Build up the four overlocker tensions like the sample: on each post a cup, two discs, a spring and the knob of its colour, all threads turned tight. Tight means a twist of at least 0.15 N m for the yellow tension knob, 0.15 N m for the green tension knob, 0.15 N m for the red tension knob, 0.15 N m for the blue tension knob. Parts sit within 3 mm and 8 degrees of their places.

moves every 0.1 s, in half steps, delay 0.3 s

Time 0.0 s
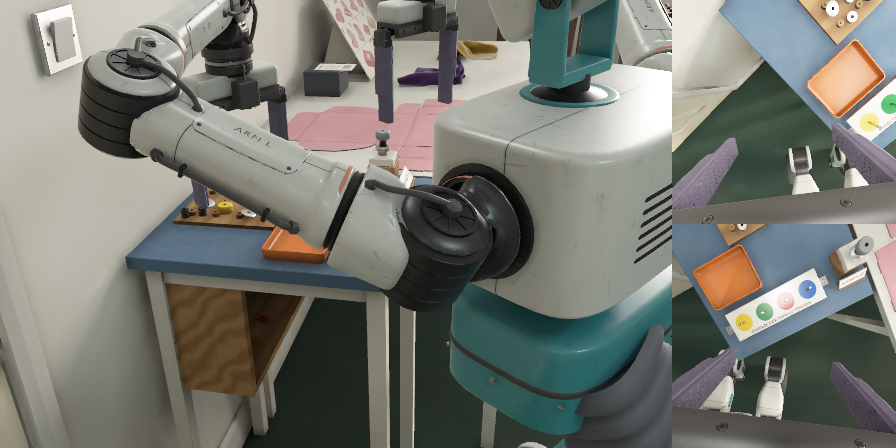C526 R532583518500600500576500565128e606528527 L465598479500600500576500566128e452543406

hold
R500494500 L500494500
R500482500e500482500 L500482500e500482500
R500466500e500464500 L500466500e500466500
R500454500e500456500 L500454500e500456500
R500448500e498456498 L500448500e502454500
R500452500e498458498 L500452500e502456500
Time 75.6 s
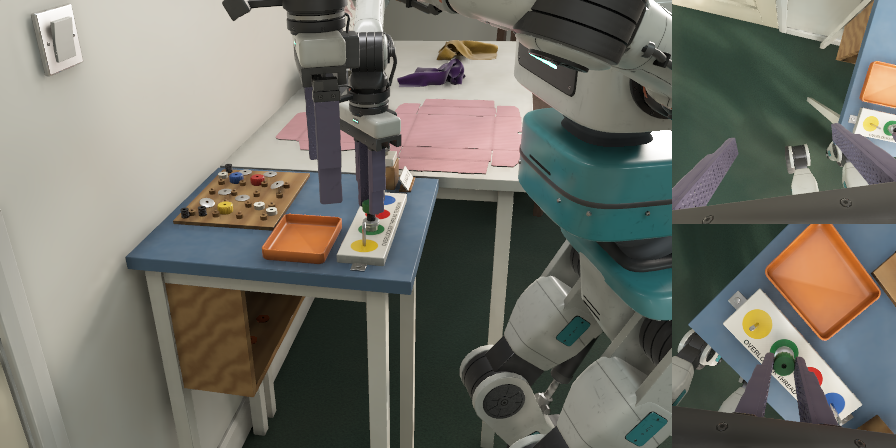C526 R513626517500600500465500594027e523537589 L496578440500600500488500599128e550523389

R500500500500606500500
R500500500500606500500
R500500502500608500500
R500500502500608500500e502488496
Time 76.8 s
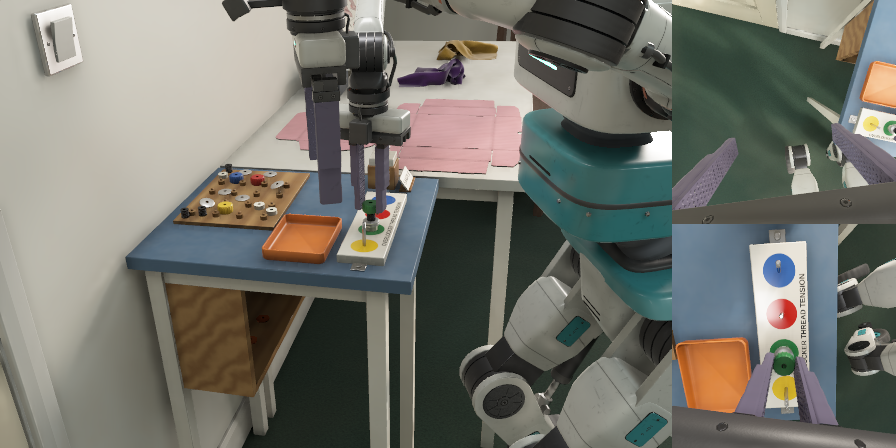C526 R513626517500600500585500448027e524531587 L496578440500600500488500599128e550523389

R502500502500608500500
R502500502500608500500e502486494
R502500500500608500500
R502500500500608500500
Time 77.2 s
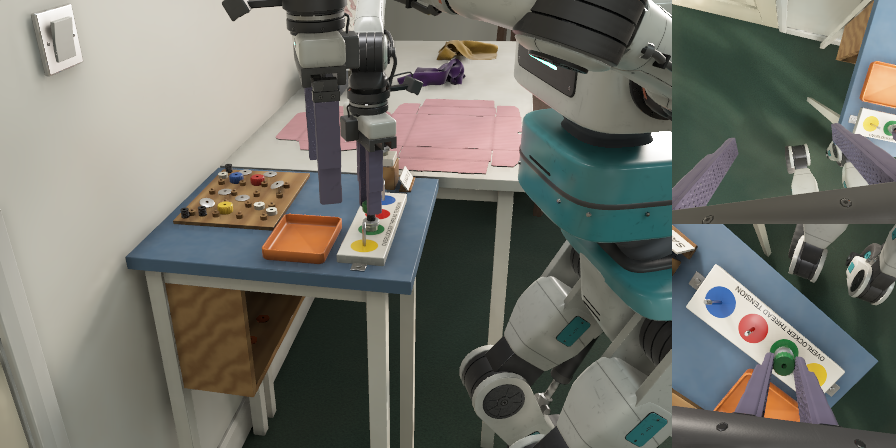C526 R512626517500600500520500402027e524529586 L496578440500600500488500599128e550523389

R502500500500606500500e504484494
R502500500500606500500
R502500500500608500500
R502500500500600500500
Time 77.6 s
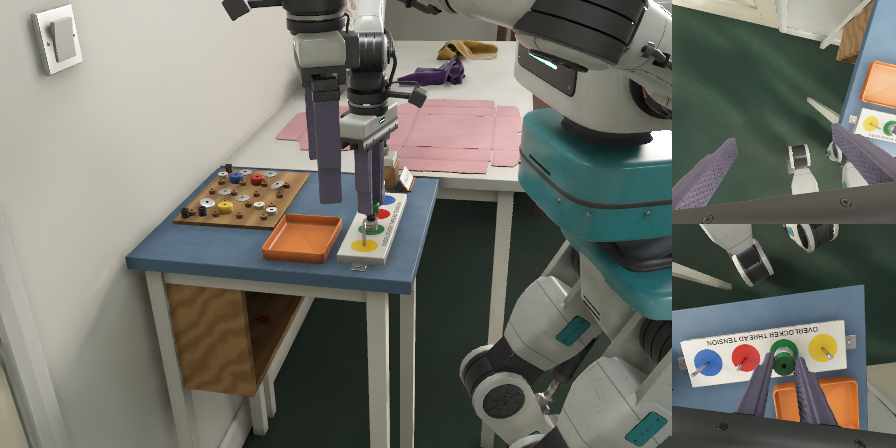C526 R513626518500600500442500419027e525527584 L496578440500600500488500599128e550523389

R500500500500562500500
R500500500500522500500
hold
hold
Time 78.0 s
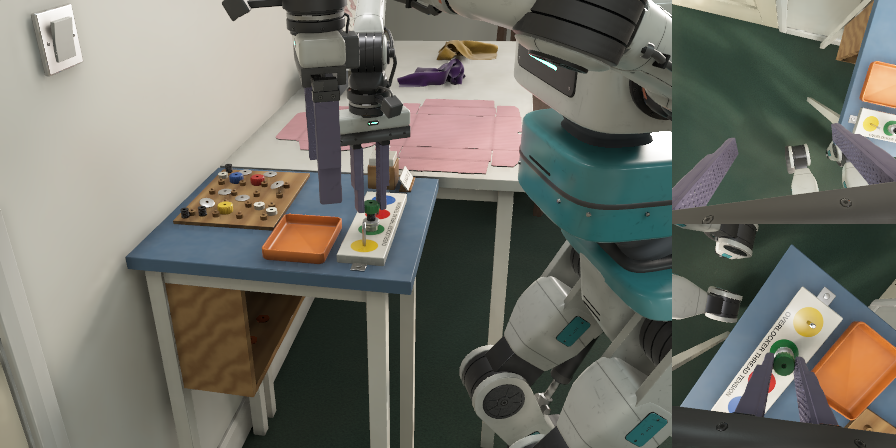C526 R513626518500600500402500480027e525524583 L496578440500600500488500599128e550523389

R500500500500500500510
R500500500500500500507
hold
hold
R500500500500492500500e502494498
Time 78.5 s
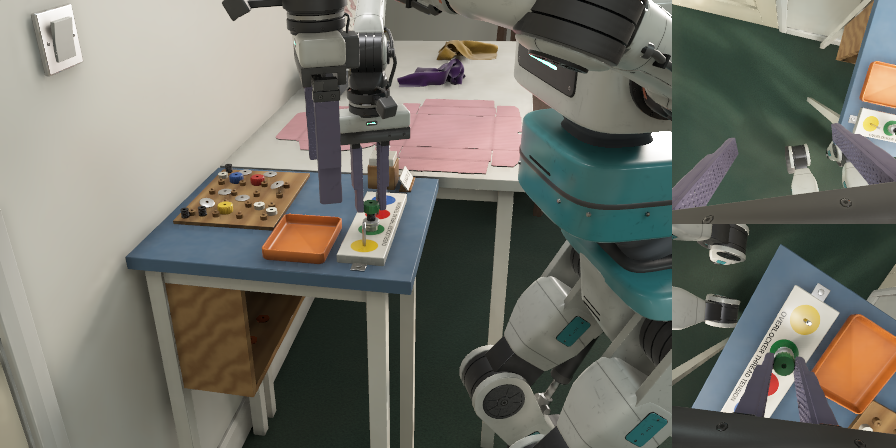C526 R513626518500600500401500485027e525523583 L496578440500600500488500599128e550523389

R500500500500456500500e500500502
R500498500500418500500
R500500500500400500500
R500500500500398500500
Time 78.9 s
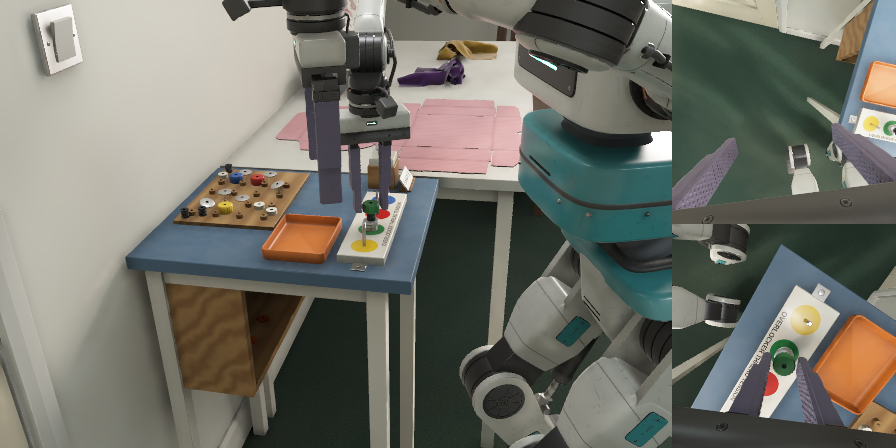C526 R513626518500600500402500482034e526523582 L496578440500600500488500599128e550523389

R500500500500398500500e498510506
R500500498500398500500
R500500500500398500500
R500500500500398500500
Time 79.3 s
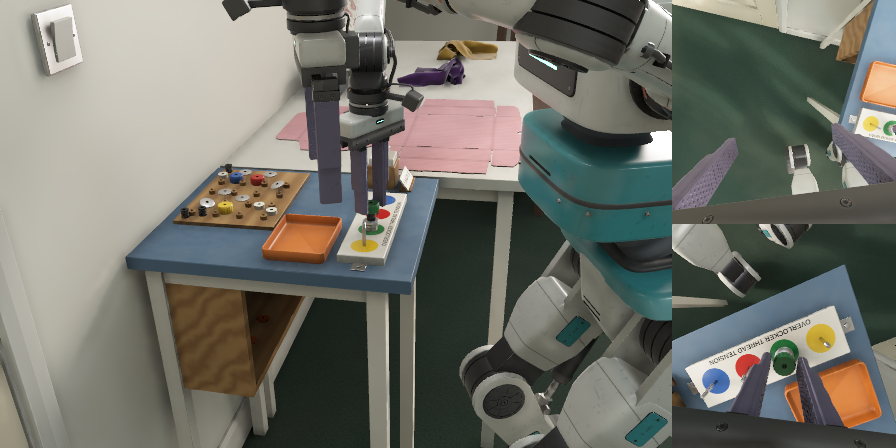C526 R513626518500600500436500423034e525526584 L496578440500600500488500599128e550523389

R500500500500396500500e500508506
R500500500500396500500
R500500500500398500500
R500500500500398500500e498508504
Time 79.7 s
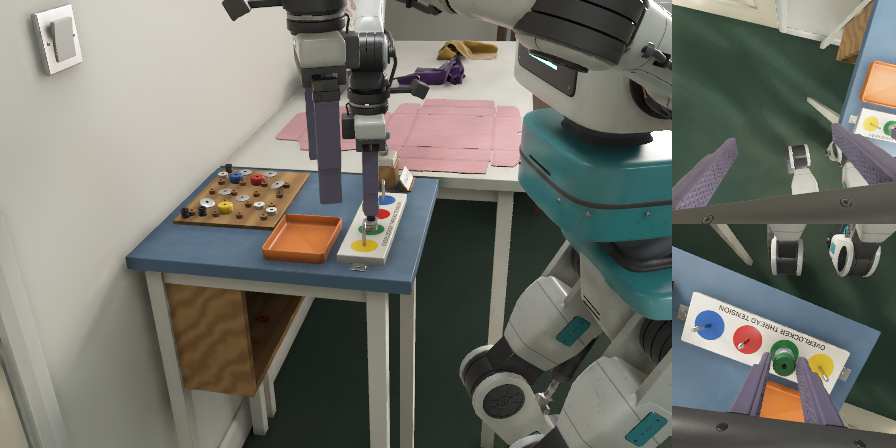C526 R513626517500600500519500402034e524529586 L496578440500600500488500599128e550523389

R500500500500398500500
R500500500500398498500
R500502500500398498500e500508504
R500500500500398500500
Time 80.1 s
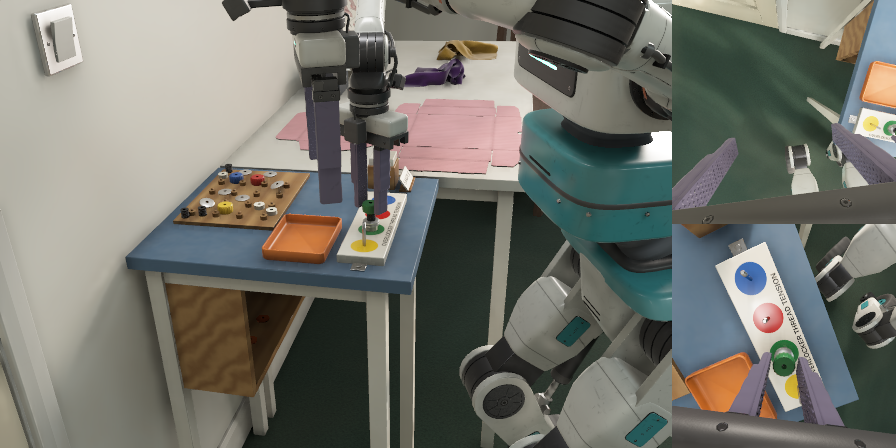C526 R513626518500600500577501436034e524531586 L496578440500600500488500599128e550523389

R500498500500398500500
R500500500500398500500
R500502500500398500500e500502504
R500500500500396500500
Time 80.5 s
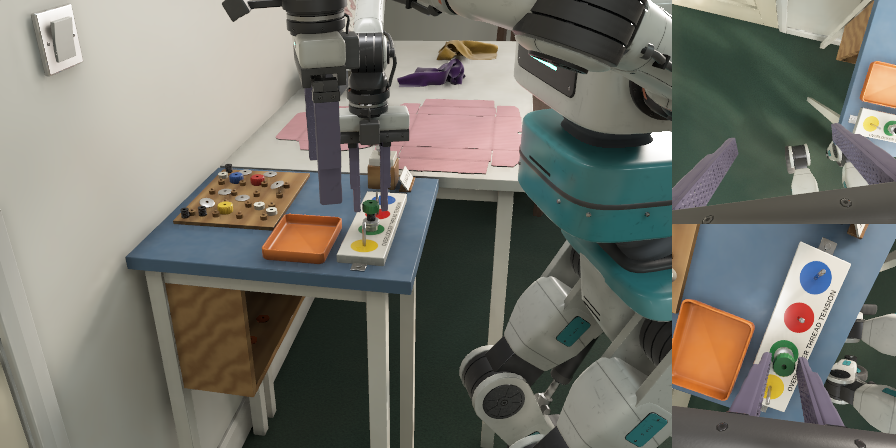C526 R513626517500600500600500509034e524533587 L496578440500600500488500599128e550523389

R500498500500396500500
R500500500500398500500
R500500500500398500500e498506498
R500502500500406500500
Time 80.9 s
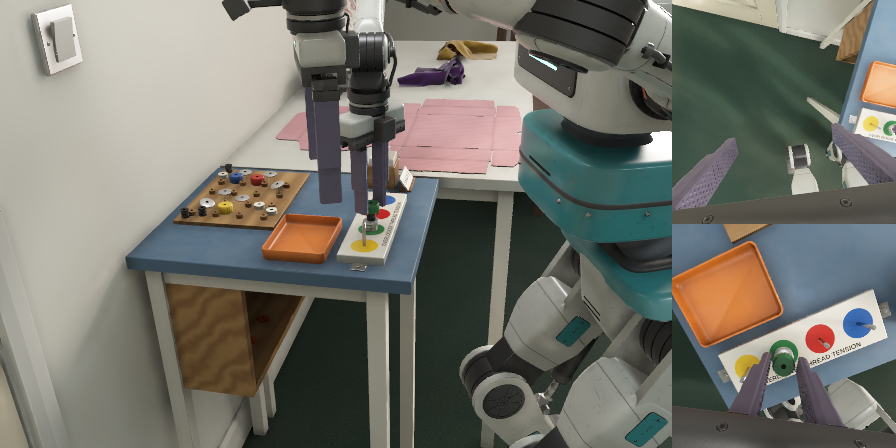C526 R513626518500600500564500577034e524534588 L496578440500600500488500599128e550523389

R500500500500442500500
R500500500500480500500
hold
R500500500500500500486
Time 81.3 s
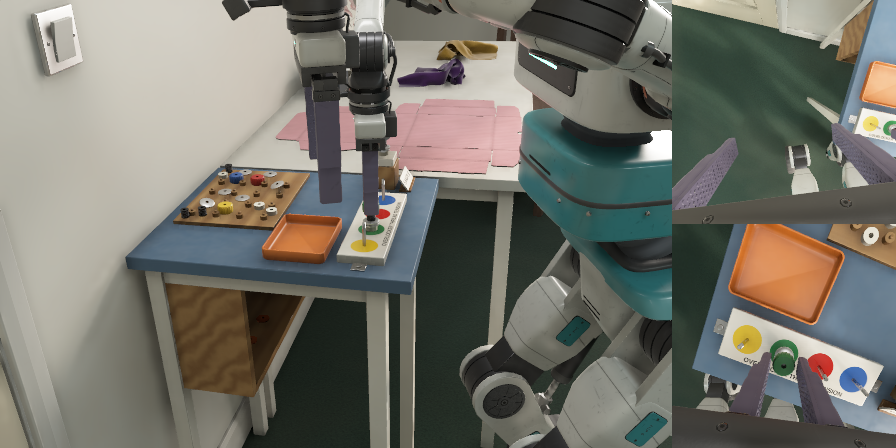C526 R513626517500600500493500600034e524536589 L496578440500600500488500599128e550523389

hold
hold
hold
hold
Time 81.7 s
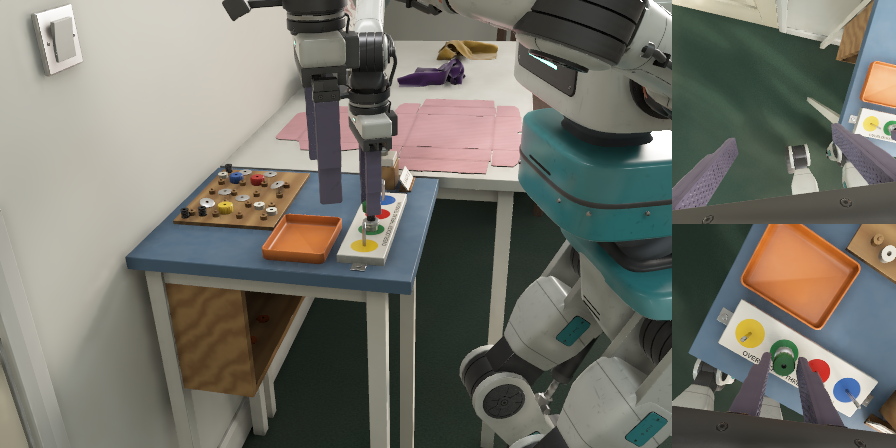C526 R513626518500600500484500599034e524537589 L496578440500600500488500599128e550523389

hold
R500500500500544500492
R500500500500586500500e500492494
R500500500500598500500
R500500500500600500500
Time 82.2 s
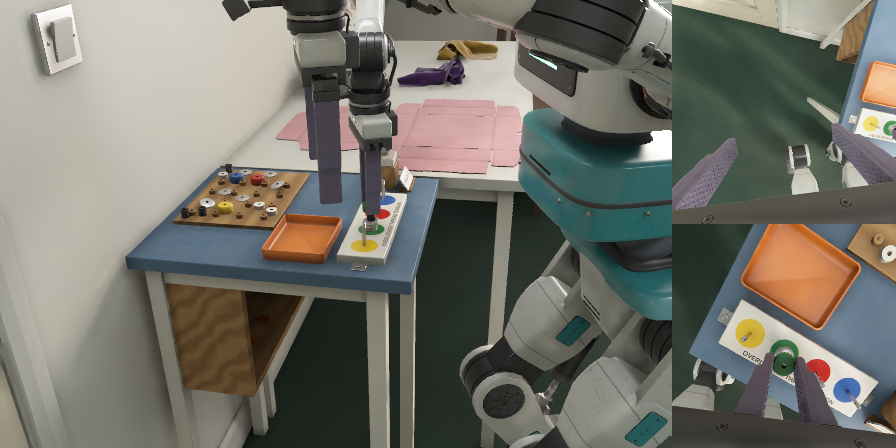C526 R513626517500600500489500599028e524537589 L496578440500600500488500599128e550523389

R500500500500600500500e502490498
R500500500500600500500
R500500502500602500500
R500500502500602500500e500492494
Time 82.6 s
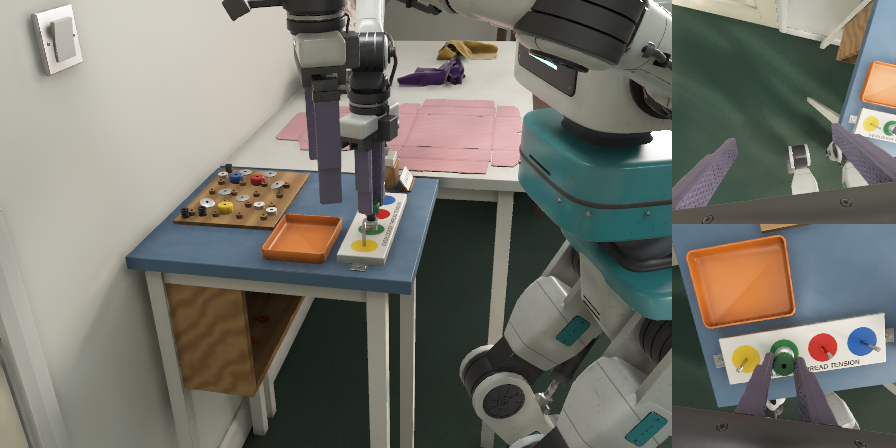C526 R513626517500600500560500580027e524536588 L496578440500600500488500599128e550523389

R500500502500600500500
R500500502500600500500e502488496
R500500502500600500500
R500500502500600500500
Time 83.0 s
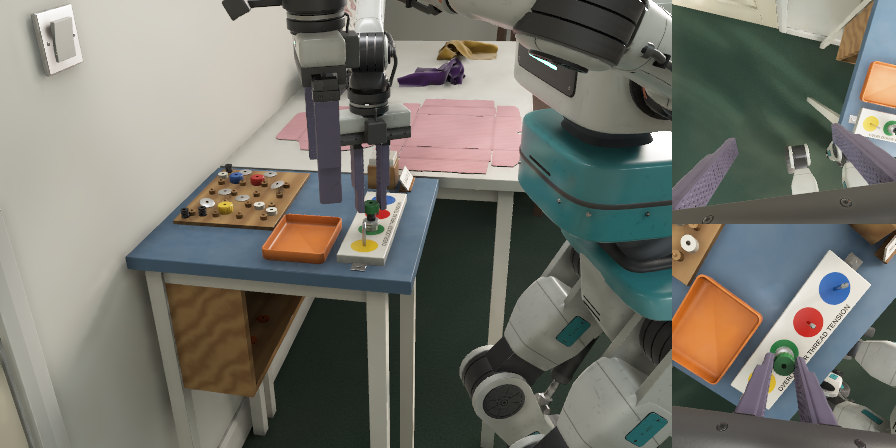C526 R513626517500600500599500516027e524533587 L496578440500600500488500599128e550523389

R500500502500602500500
R500500502500602500500e502488496
R500500502500600500500
R502500500500600500500
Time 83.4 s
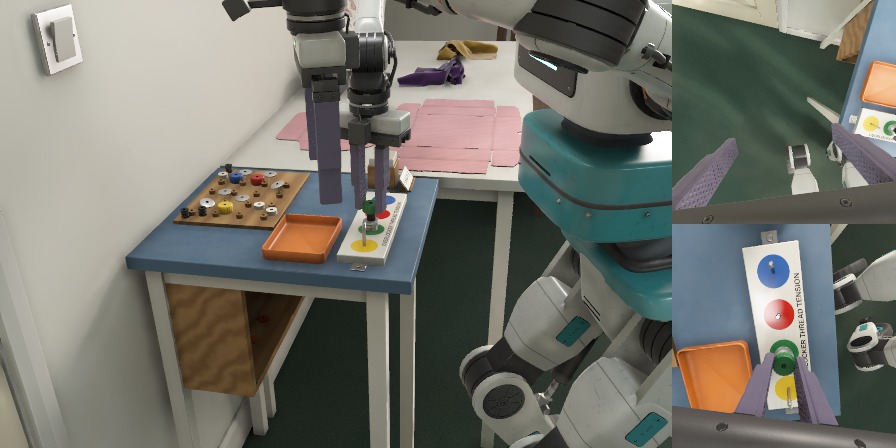C526 R513626517500600500582500443027e524532587 L496578440500600500488500599128e550523389

R502500500500600500500e502486496
R502500500500600500500
R502500500500602500500
R502500500500602500500
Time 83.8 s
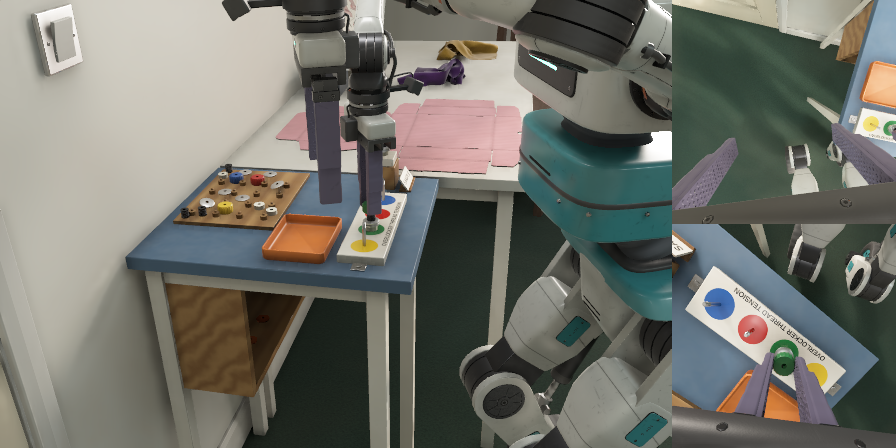C526 R513626517500600500509500400027e524529585 L496578440500600500488500599128e550523389

R502500500500600500500e504484494
R500500500500592500500
R500500500500558500500
hold
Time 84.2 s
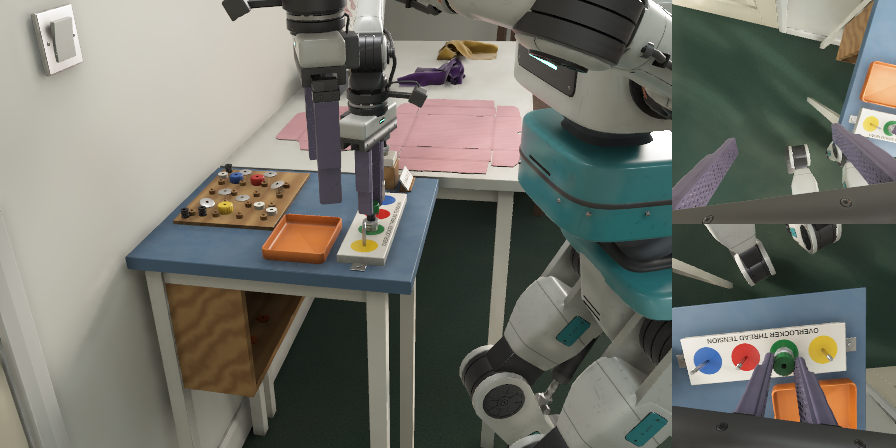C526 R513626517500600500445500417027e524527585 L496578440500600500488500599128e550523389

hold
R500500500500504500500
hold
R500500500500504500510
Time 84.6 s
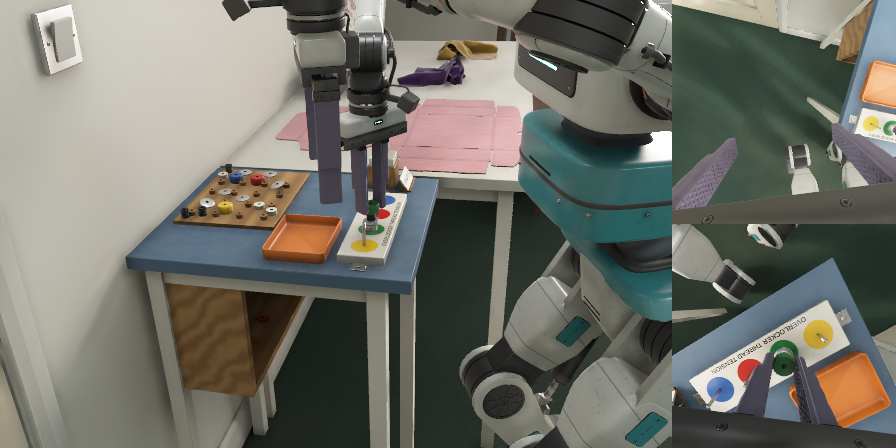C526 R513626517500600500420500440028e525525584 L496578440500600500488500599128e550523389

R500500500500504500507
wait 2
R500498500
R500484500
R496472502500498500491
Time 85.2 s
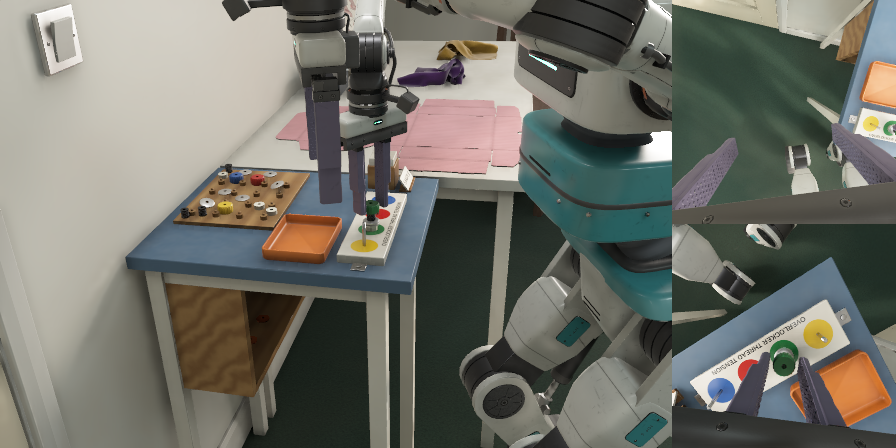C526 R513626517500600500419500441038e525525584 L496578440500600500488500599128e550523389

R478472514500488500500
R452472527500478502500
R433486539500470502500
R419504547500464500500
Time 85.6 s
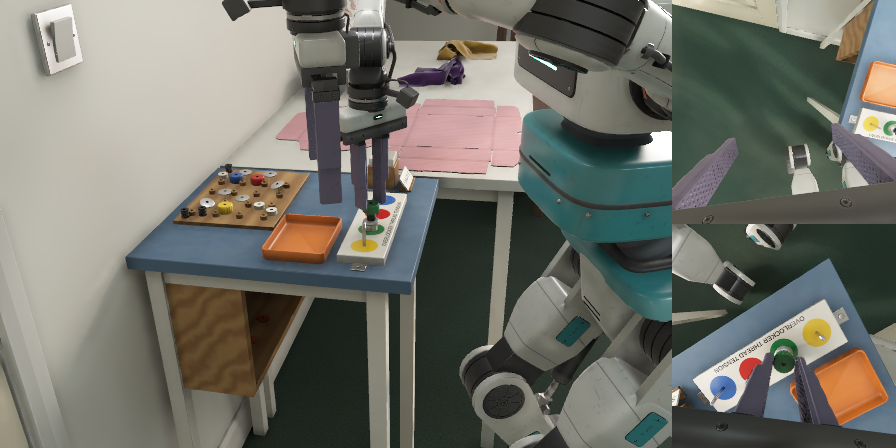C526 R513624518501600500420500441029e526524584 L496578440500600500488500599128e550523389

R413510551500462500500
R413512553500462500500e496522510
R413512553500462502500
R411514551500462502500
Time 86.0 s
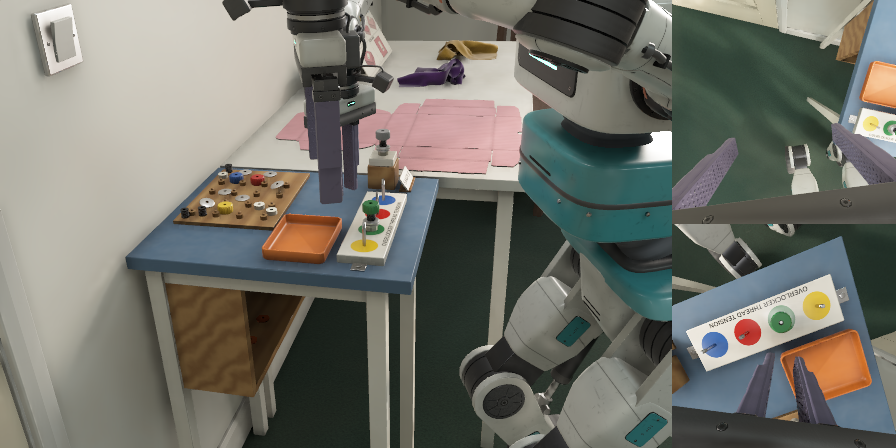C526 R499620526500600500434500425026e527527590 L496578440500600500488500599128e550523389

R411516551502462502500
R415518549502462502500
R427522541500462502500
R441528533500464502500
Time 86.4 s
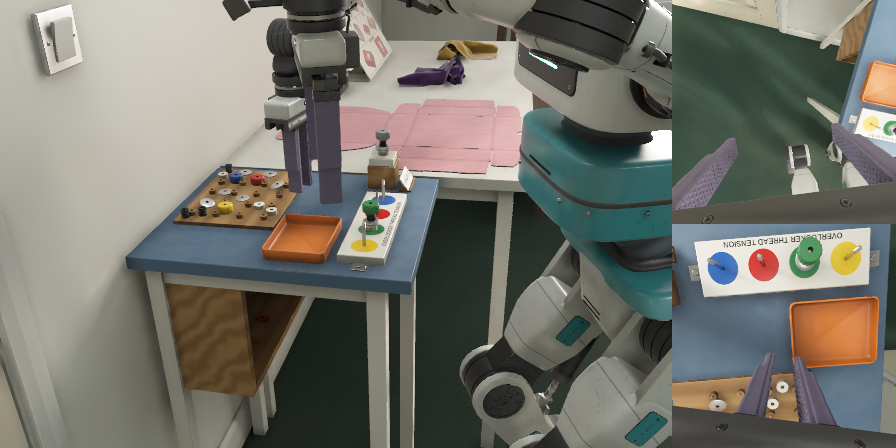C526 R479623537501600499458500409026e526533592 L496578440500600500488500599128e550523389

R460530521500468502500
R478528510500472502500
R492518504500484502500
R498506500
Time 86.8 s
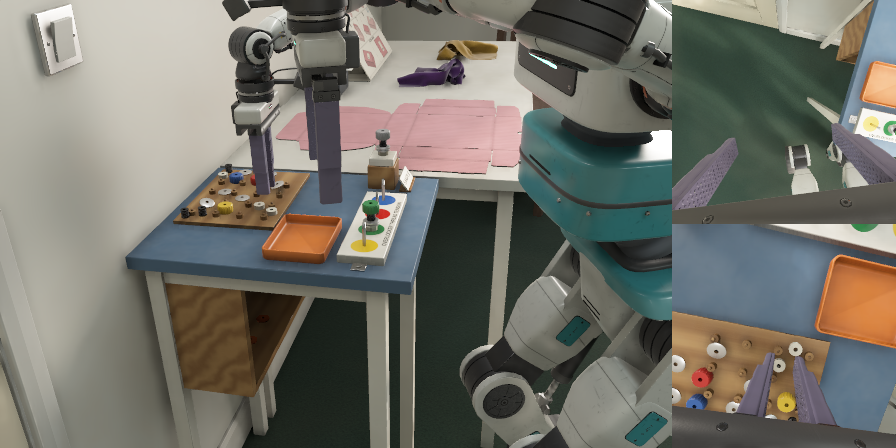C526 R463628547501600500485500401026e522541588 L496578440500600500488500599128e550523389

hold
hold
R498508500
R498516498
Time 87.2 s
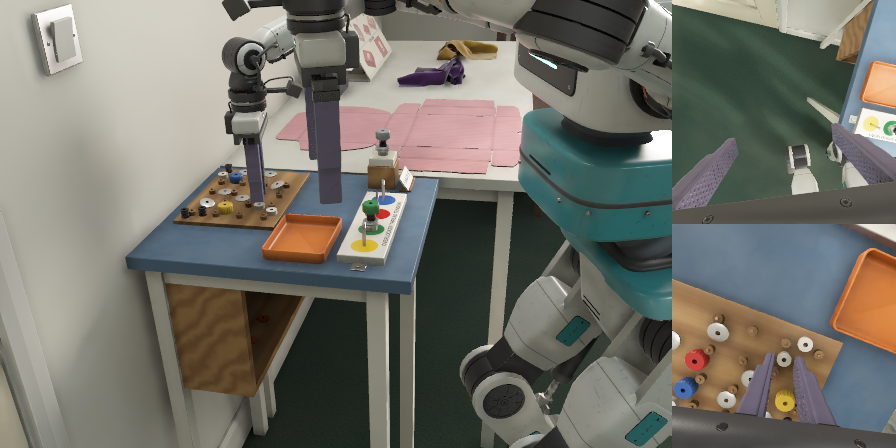C526 R460632548501600500498500400026e521544587 L496578440500600500488500599128e550523389

R500520498
R500518500
R500514500
R500510500
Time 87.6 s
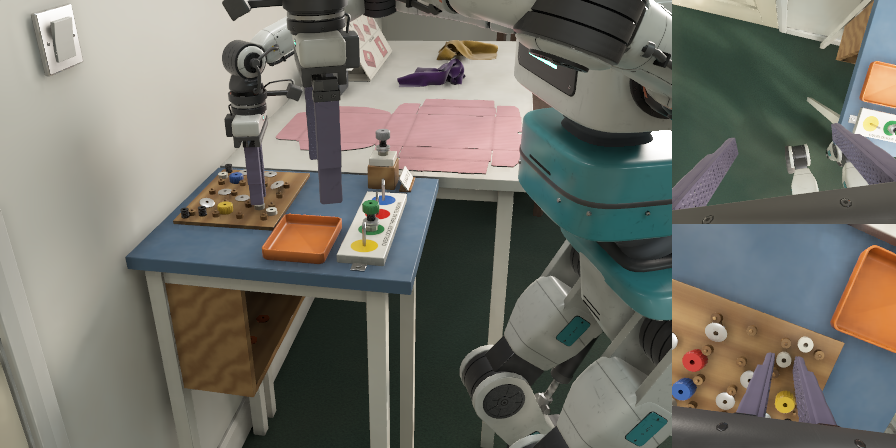C526 R460635548500600500498500400026e521545586 L496578440500600500488500599128e550523389

hold
hold
R500500500500500500489
hold
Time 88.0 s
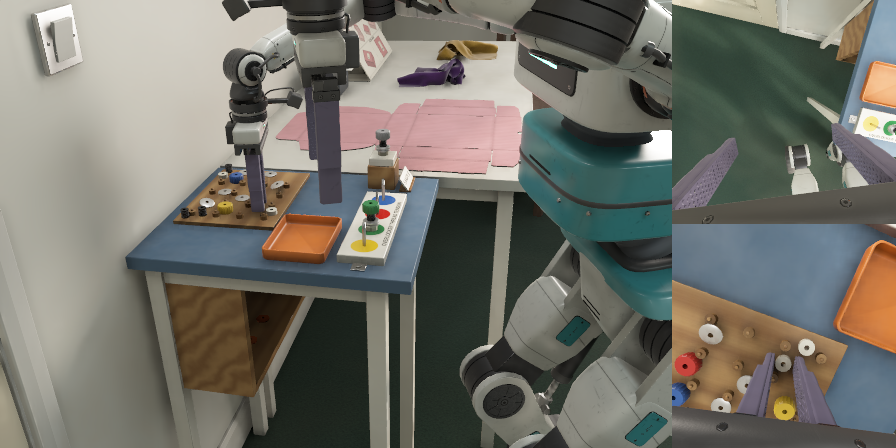C526 R460637548500600500498500400026e520546586 L496578440500600500488500599128e550523389

hold
hold
hold
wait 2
R500500500500500500494
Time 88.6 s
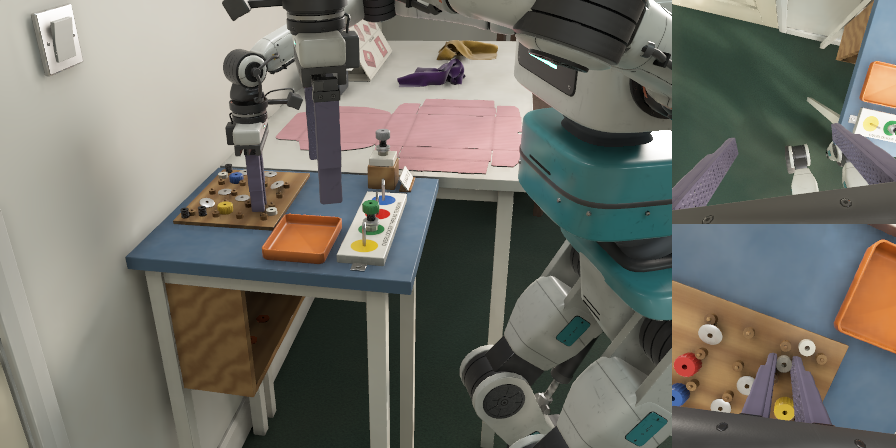C526 R460637548500600500498500400020e520546586 L496578440500600500488500599128e550523389

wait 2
R500482500
R502466500500498500500
R518456494500490500500
R540456489500482500500
R564464483500476500500e525466534
R586474477500472498500e529466536
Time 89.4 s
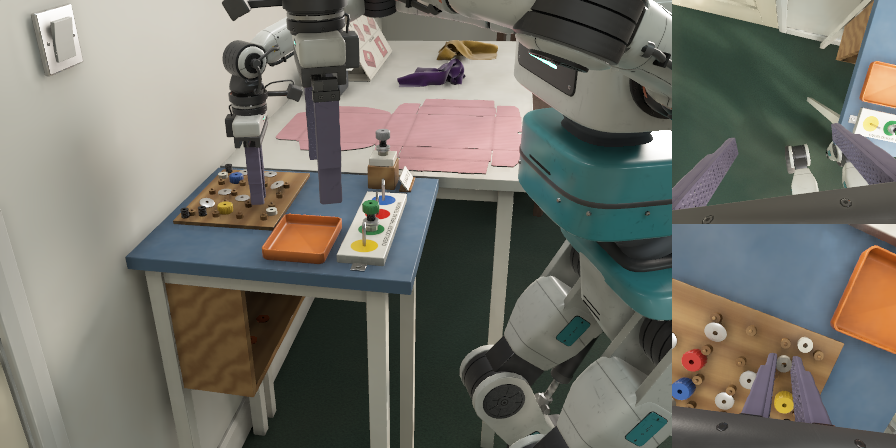C526 R461633548500600500500500400020e521544587 L496578440500600500488500599128e550523389

R594484474500470498500
R596488474500468498500
R598490474500468498500
R598490474500470498500
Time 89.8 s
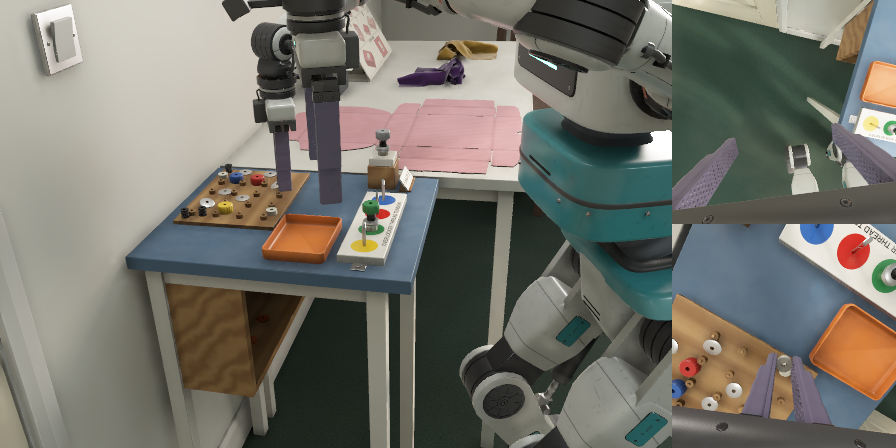C526 R476625544499600500519500402020e526537594 L496578440500600500488500599128e550523389

R594488474500470498500
R592486475500468498500e514484510
R582490477500470498500
R568496481500470498500
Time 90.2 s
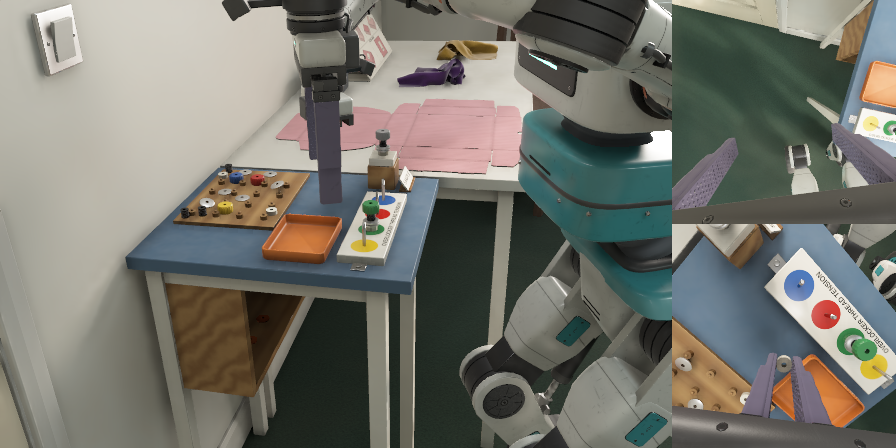C526 R500622537499600500545500411020e533534602 L496578440500600500488500599128e550523389

R548506485500474498500
R528514492500478498500
R512512496
R504506498500496500500
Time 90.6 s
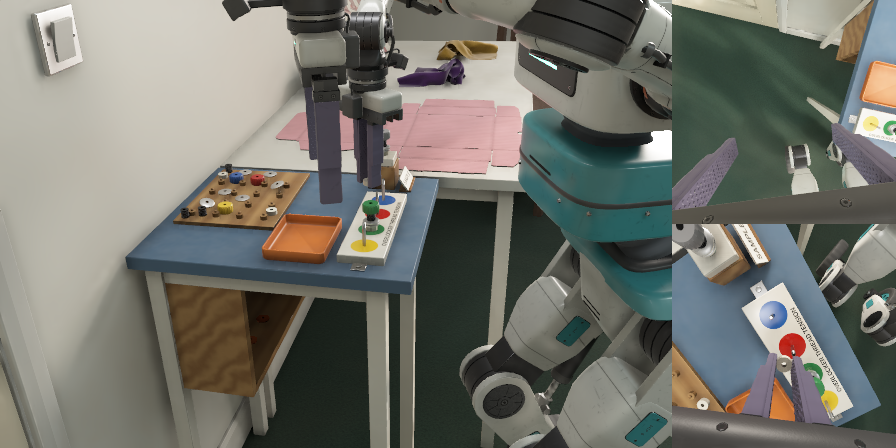C526 R514621534499600500562501422020e534532603 L496578440500600500488500599128e550523389

hold
hold
R498502500
R498506500
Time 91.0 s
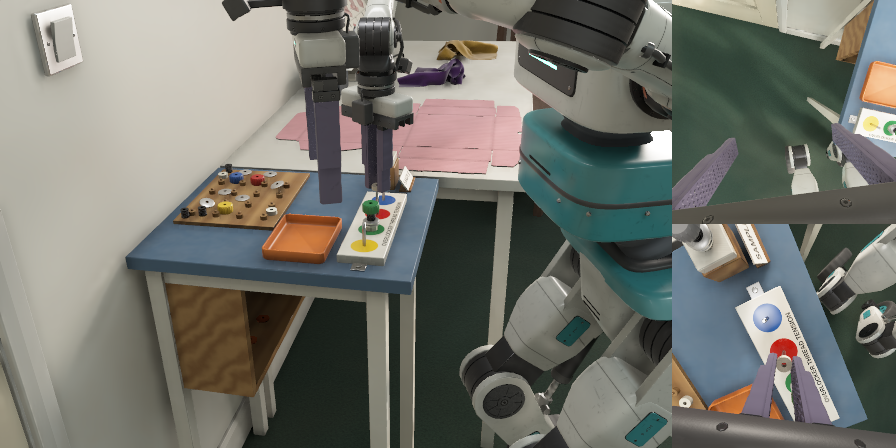C526 R517623532500600500568500427020e534533602 L496578440500600500488500599128e550523389

R500510500
R500512500
R500520500
R500530500
R500538500
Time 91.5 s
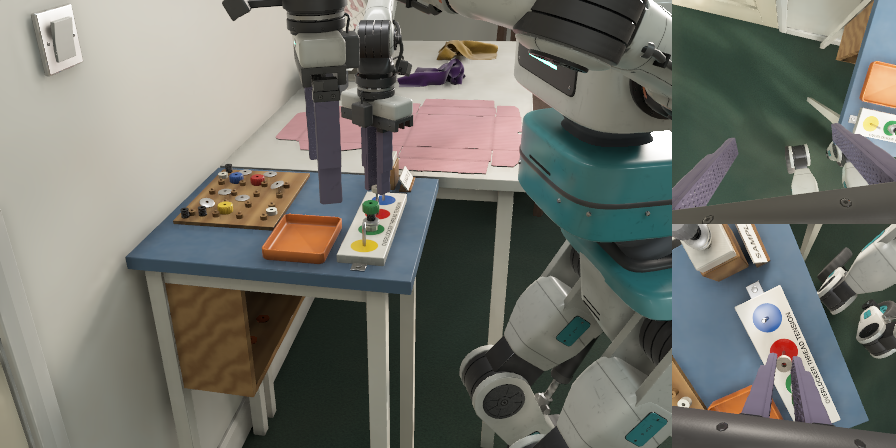C526 R516624532500600500568500427020e533533602 L496578440500600500488500599128e550523389

R500544500
R500534500
R500520500e496500496
Re498498496
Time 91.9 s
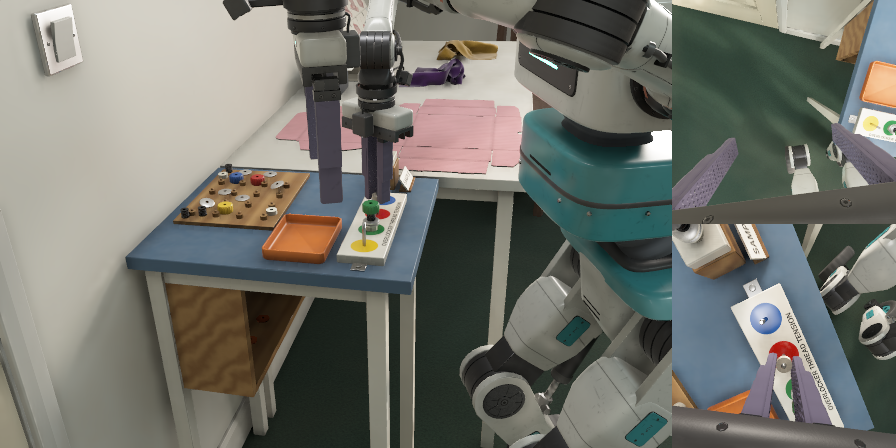C526 R516630532499600500568501427020e532536601 L496578440500600500488500599128e550523389

R500502500
hold
hold
R500500500500500500514
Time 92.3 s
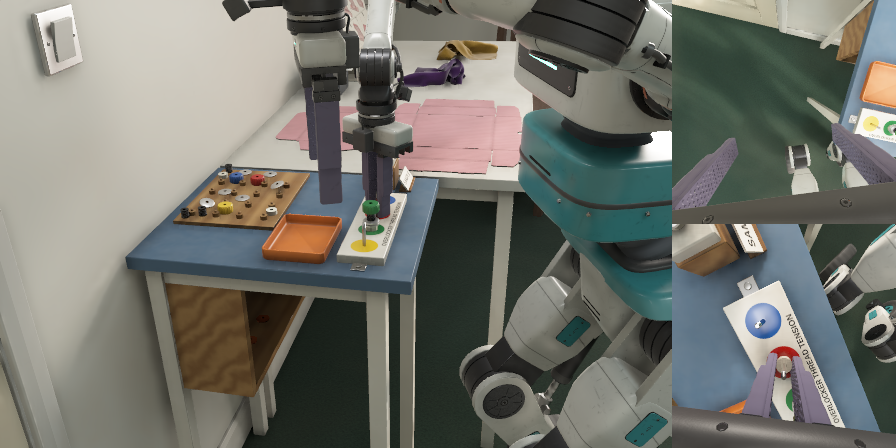C526 R516635532500600500568500427019e530538600 L496578440500600500488500599128e550523389

hold
hold
hold
hold
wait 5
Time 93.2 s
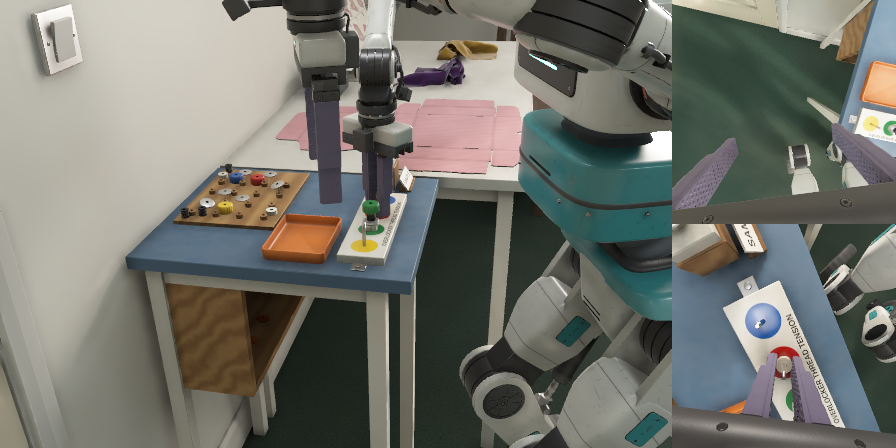C526 R516636533500600500568500427020e530538600 L496578440500600500488500599128e550523389

R500496500
R500484500
R500468500
R500450500
R494440502
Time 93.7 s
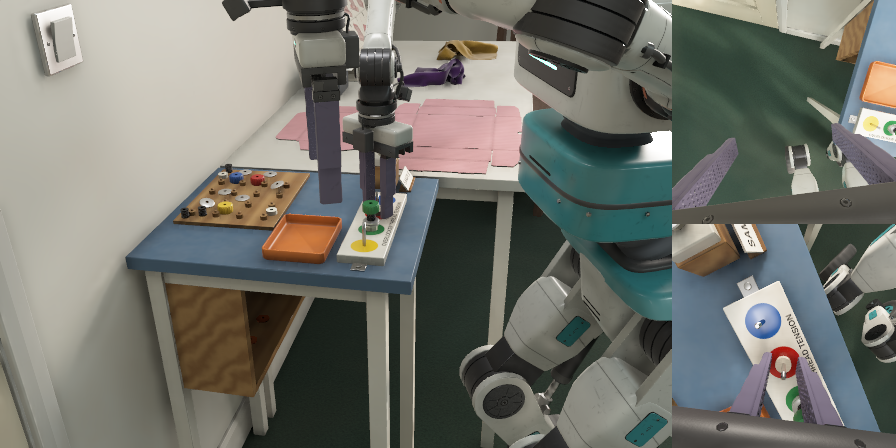C526 R516635533500600500568500427033e530538600 L496578440500600500488500599128e550523389

R466452513500494498500
R434472525500488498500e508492506
R417488533500482500500
R413500535500480500500
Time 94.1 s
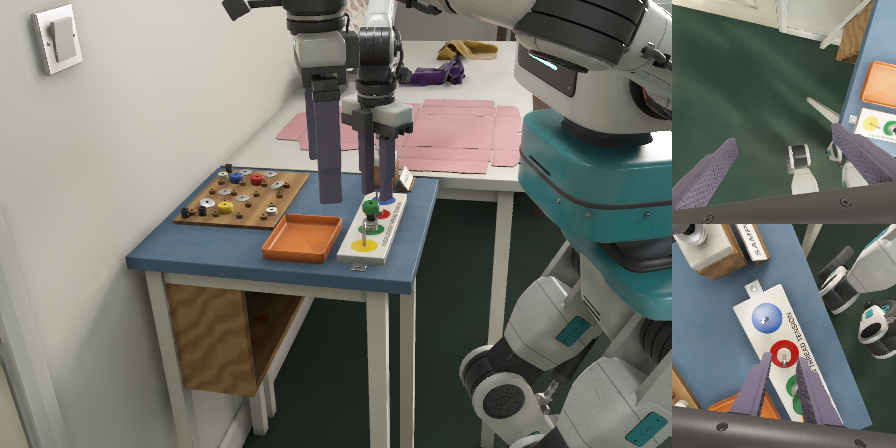C526 R516625533499600500568500427033e533534602 L496578440500600500488500599128e550523389

R411506535500480500500
R409508535500478502500
R409508535502478502500
R411508535502478502500
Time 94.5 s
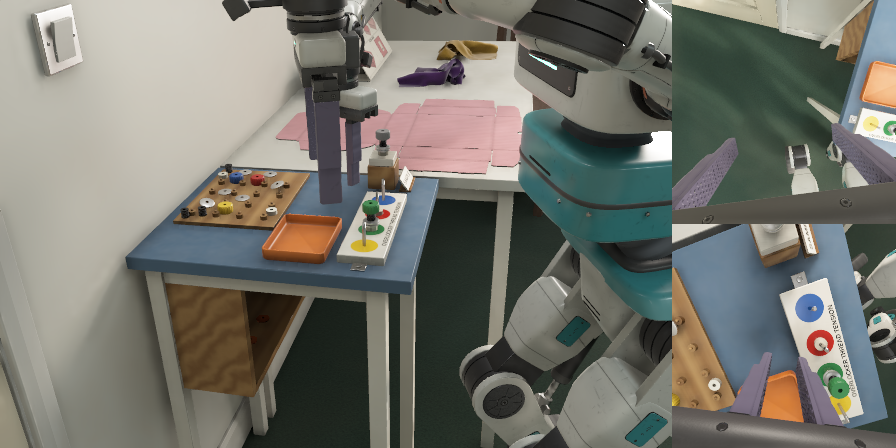C526 R499621539501600500576499435033e534534603 L496578440500600500488500599128e550523389

R411508535500478502500e478508472
R409510535500480502500
R409512535500480502500
R415514533500478502500
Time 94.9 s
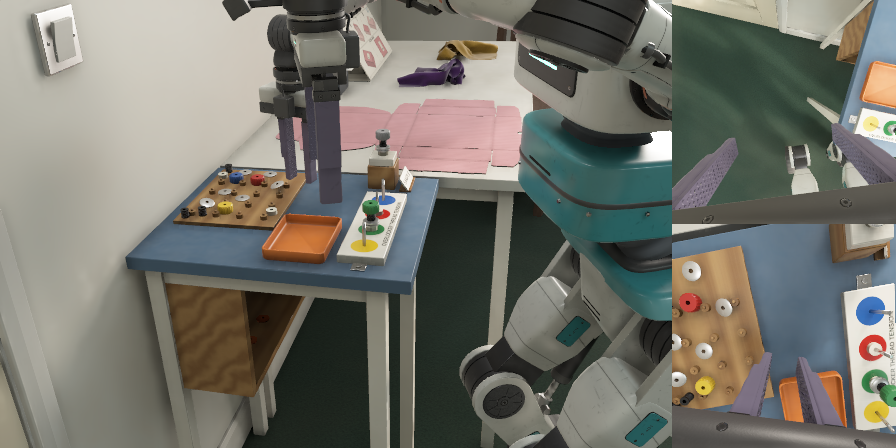C526 R479623547501600500586499449033e530538599 L496578440500600500488500599128e550523389

R426520529500478502500
R440526523502480504500
R460528515502482504500
R478526508500484502500
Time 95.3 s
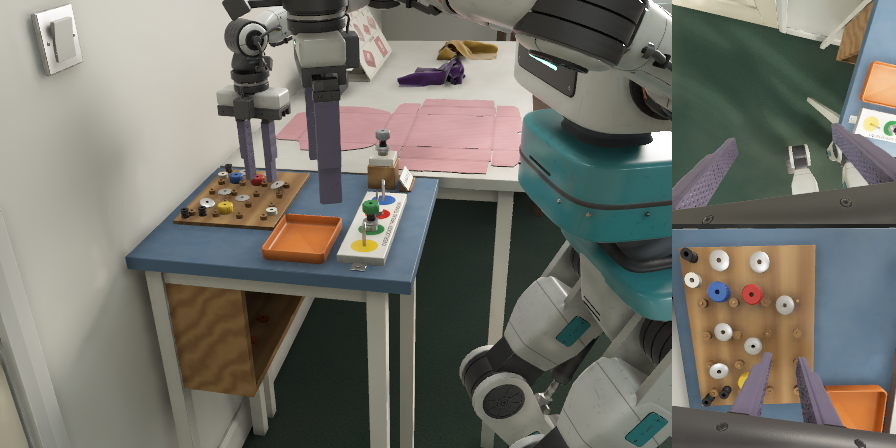C526 R459626555501600499593499463033e523542590 L496578440500600500488500599128e550523389

R492516502
R498506500
hold
hold
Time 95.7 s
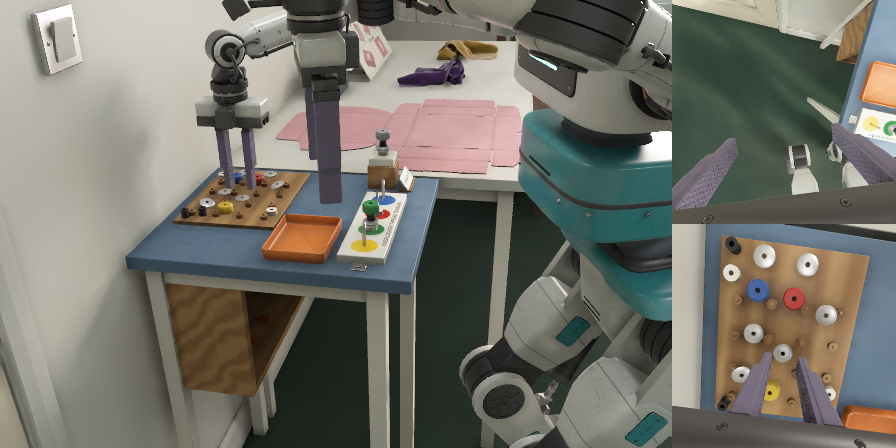C526 R450631559501600500597499477033e519548583 L496578440500600500488500599128e550523389

R500508500
R500516500
R500522498
R500520498
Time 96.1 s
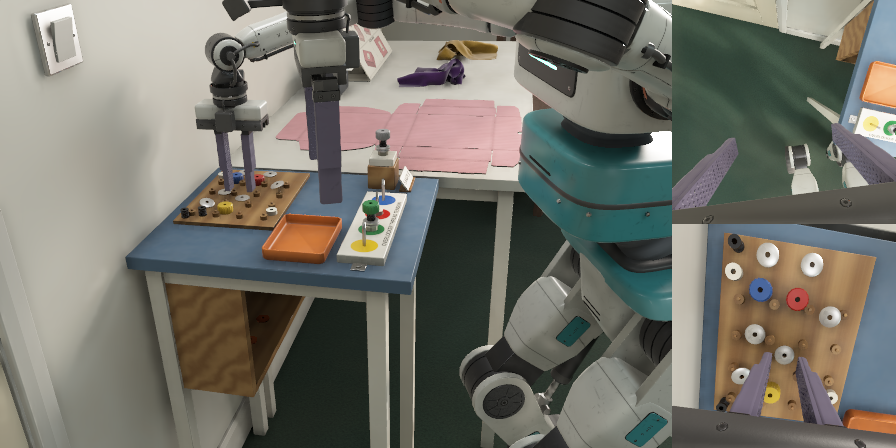C526 R450632559500600500597500477033e519549583 L496578440500600500488500599128e550523389

R500514500
R500510502
hold
hold
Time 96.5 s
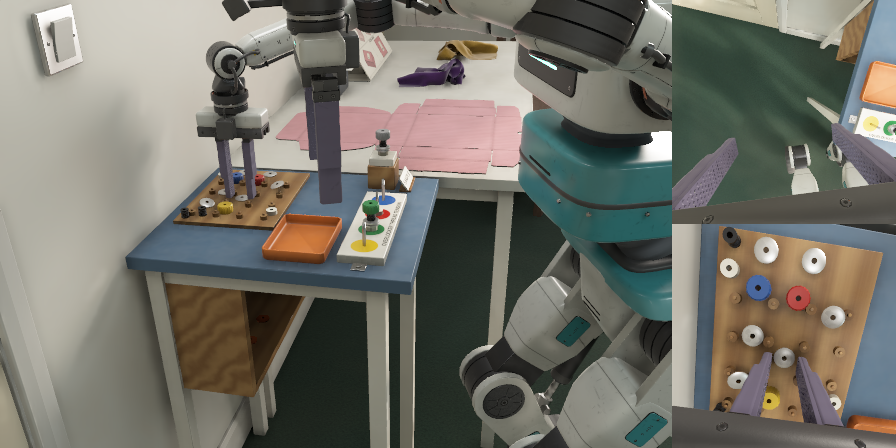C526 R450636558500600500597500477033e519551583 L496578440500600500488500599128e550523389

R500500500500500500487
hold
hold
hold
hold
